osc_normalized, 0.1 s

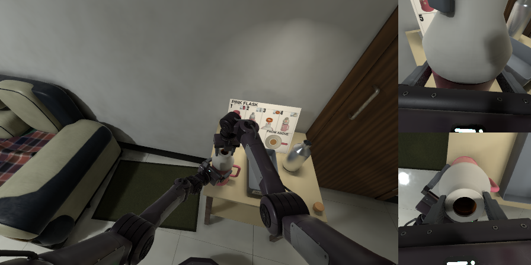R 603 -92 242, 1 0 -100, 10 -99 0, 62. L 598 -87 139, 70 -65 -31, -68 -73 -1, 105. Base. Camera 137 4 905, 67 4 -74, 5 -100 0

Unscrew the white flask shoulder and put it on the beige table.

[-0.004, -0.001, 0.000, 0.000, 0.004, 0.307, 0.06, 0.000, 0.000, 0.000, 0.000, 0.000, 0.000, -0.71, 0.000, 0.000, 0.000]
